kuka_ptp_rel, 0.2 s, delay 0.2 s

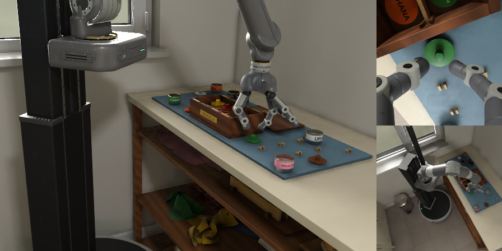R joints 6 48 30 111 -53 38 19, 533 164 71, -1 0 -100, 91 41 -1, 26, tips 0 -26 176, 30 122 159, 0 23 178, -30 124 157. Torso joints 886. Base. Camera 737 -1137 516, -30 90 -33, 94 33 4

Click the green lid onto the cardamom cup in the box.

PTP_REL {A1 -0.14, A2 0.12, A3 -0.09, A4 -0.08, A5 -0.02, A6 -0.05, A7 0.09}
GRIP(25.6)
